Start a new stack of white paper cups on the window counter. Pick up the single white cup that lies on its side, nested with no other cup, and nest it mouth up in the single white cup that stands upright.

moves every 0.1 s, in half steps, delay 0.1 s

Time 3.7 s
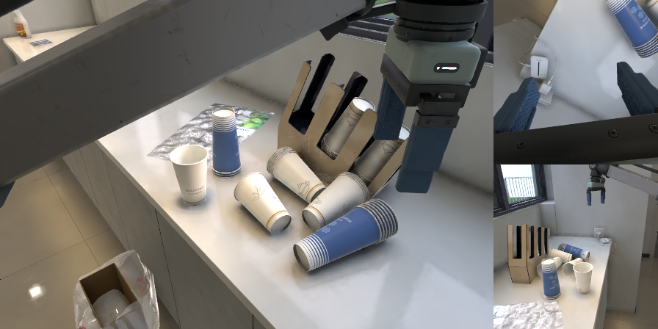C534 R542554330500600500509500600094e520505324

hold
R496504509500502500500
R489508521500508502500
R477518547500516502500
R462530573500522502500
R453538592501528504500
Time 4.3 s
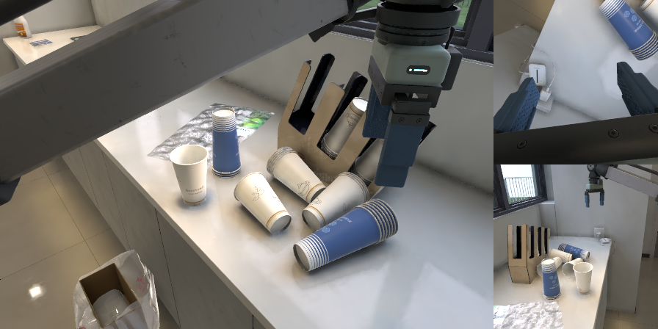C534 R539557338499600500518500598094e518507329

R450542599501532506500
R450546599501532506500
R449548601501532504500
R450546599503532503500
R452548598503532503500
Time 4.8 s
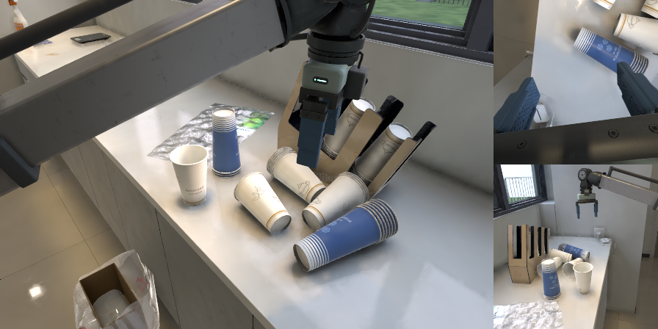C534 R526568364495600502545501589094e508518351

R452552598503534503500
R452552596503532503500
R452554596505532505500
R453556594505532505500
R456558589505532503500
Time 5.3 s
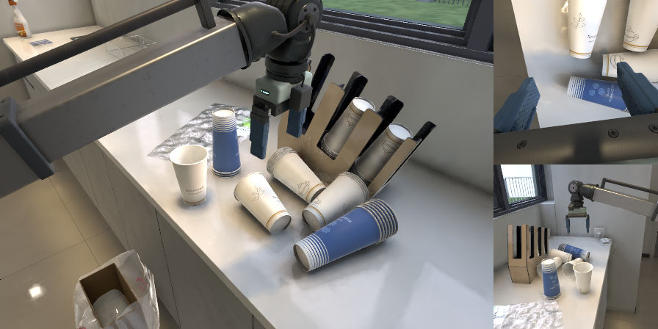C534 R512584393493599507572500569094e495533376

R457562585503530503500
R466558570502526501500
R474552554502520501500
R482540537502512501500
R491524521
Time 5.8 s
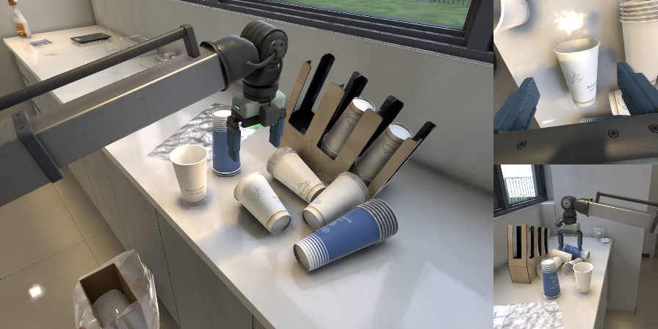C534 R504598410493599510585500553094e488545388

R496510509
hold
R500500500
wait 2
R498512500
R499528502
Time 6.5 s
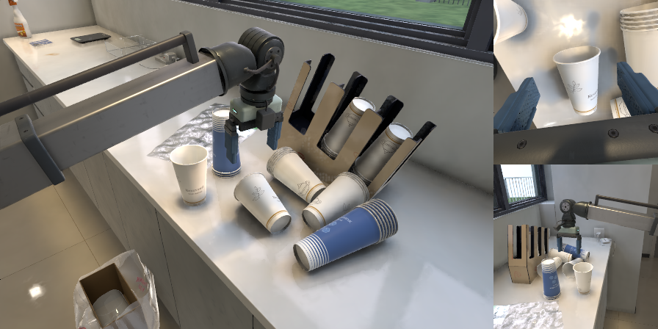C534 R503600411493599511585500552094e487548391

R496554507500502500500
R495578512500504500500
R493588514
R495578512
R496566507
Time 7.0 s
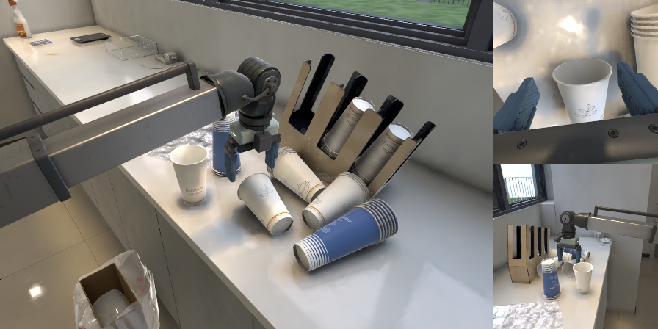C534 R502616414493599511586500551094e486562392

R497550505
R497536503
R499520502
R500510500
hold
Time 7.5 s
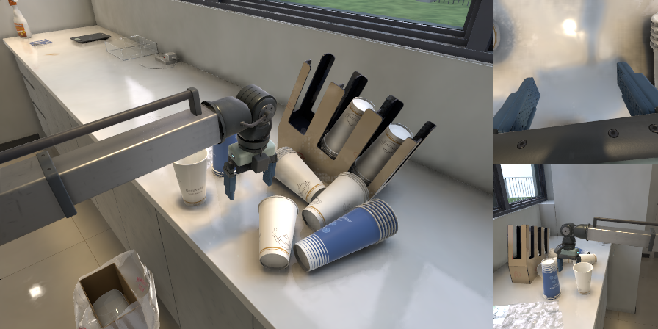C534 R501628415493599511586500551094e485573394

R500502500
hold
R500500500
R500488500
R500474498
R504446493500502500500
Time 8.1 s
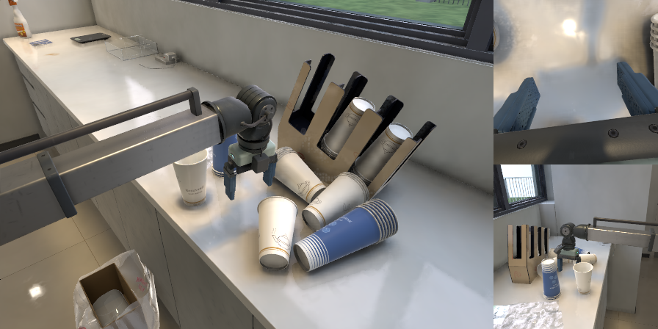C534 R501627415493599511586500551094e485572394

R509418485500504500500
R520404470500520500500
R530404454500544500500
R542422436500558500500
R548450426500560500500
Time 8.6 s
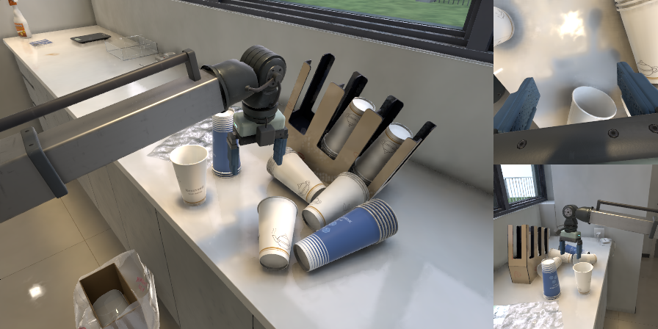C534 R506605407496599512595500531094e487554387

R548478426500554500500
R541504439500542498500
R529518458500530498500
R513520478500518500500
R502514493500508500500
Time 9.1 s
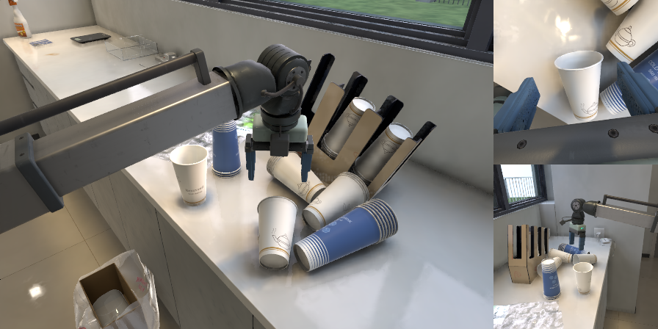C534 R516603391501599513599500490094e494551371

hold
R500500500
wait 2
R500506502499502496500
R500516502500502492500
R497524503498502484500
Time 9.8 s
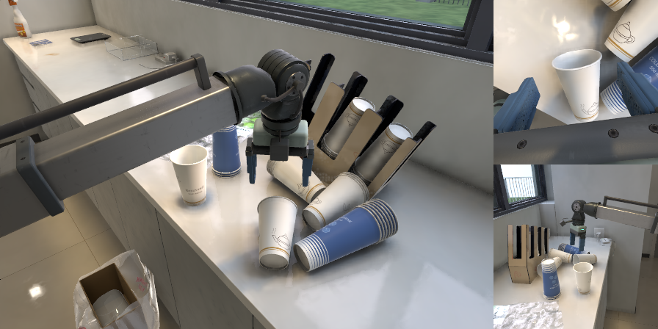C534 R516605391504599513599498488094e492553371

R493530506498504474500
R489532507496504468500
R488532503496504468500
R489530505496506468500
R491532506496506466500
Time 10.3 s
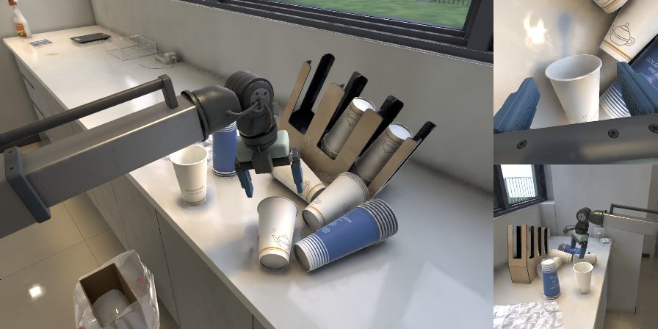C534 R514613392528595509595473485094e475562374

R499540506497504472500
R514548505
R521550503499500496500
R521544503
R515530502
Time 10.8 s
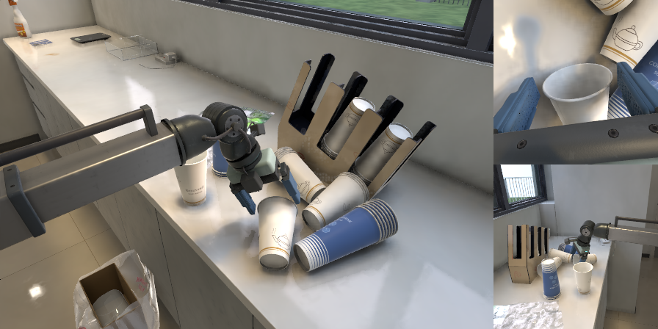C534 R516624394543590507589458484094e471575376

R511520502
hold
R500502500
hold
hold
R500500500500500500484
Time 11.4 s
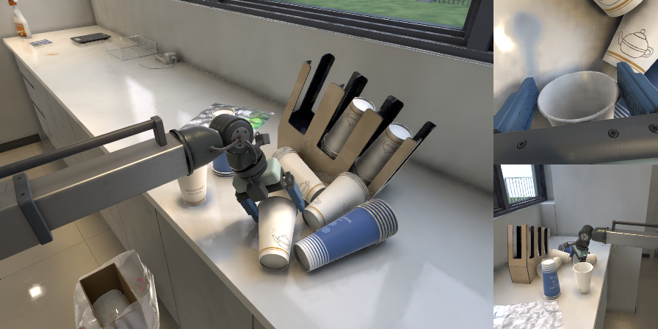C534 R518628394543590507589458484094e472578376

hold
hold
hold
hold
hold
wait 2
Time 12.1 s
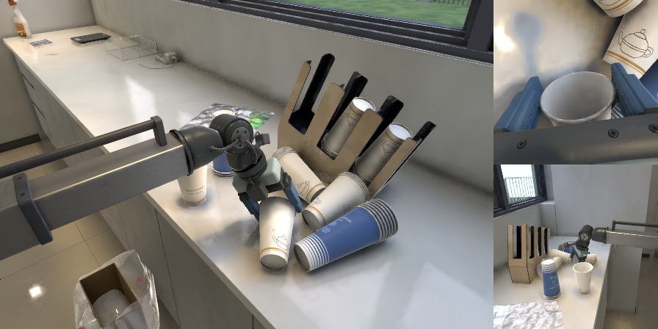C534 R518628394543590507589458484080e472578376

hold
hold
R500492500
R500480500502500500500
R499460502506498499500
R497438505514496499500
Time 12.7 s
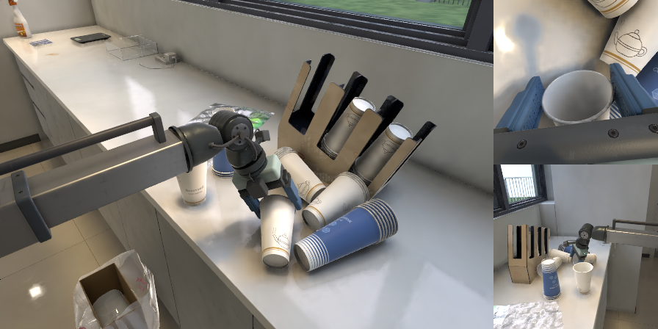C534 R518623394544589508589458483078e472574375

R492414510529494499500
R487398515545490497500
R480400519551488498500
R476408520553486497500
R471414524553486499500
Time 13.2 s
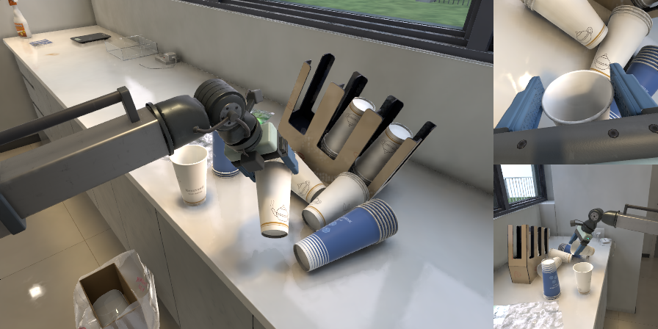C534 R514601398543580541590463477078e469560363

R465418525554488501500
R456422529554488501500
R451428526554486503500
R443432528555486505500
R436436532553486506500
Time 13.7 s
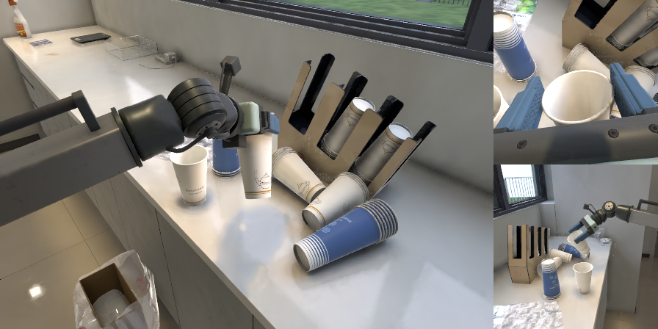C534 R502578406534546582594479473078e460556347

R426440535553486508500
R420446534554488509500
R408456537552488510500
R400464539547488509500
R412482534531492507500
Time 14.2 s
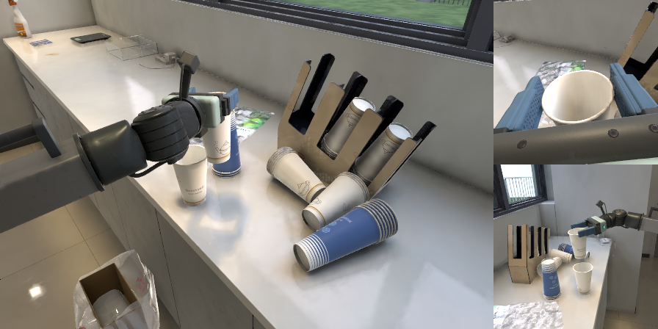C534 R479565415522506597597498478078e445565346

R429496528513496503500
R453504520
R474506511
R489504505
hold
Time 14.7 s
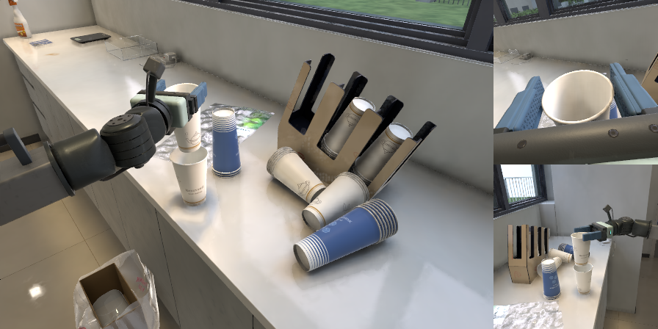C534 R468565420521500598598500479078e436568349

R500500500
hold
R500502500
R500514500
R500530500498500500500
R500550500494500501500
R500568500490500502500
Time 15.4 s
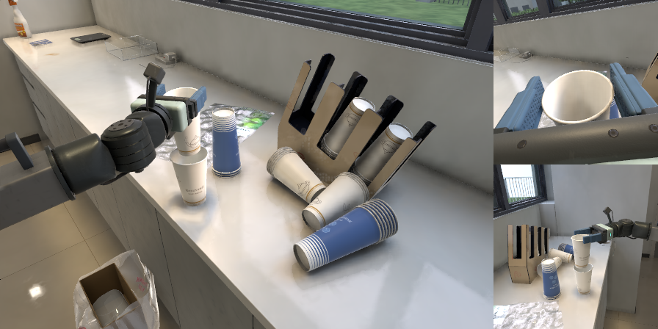C534 R468568420520501598598500480078e435570350

R500578500
R500578500
R500570500
R500560500
R500548500
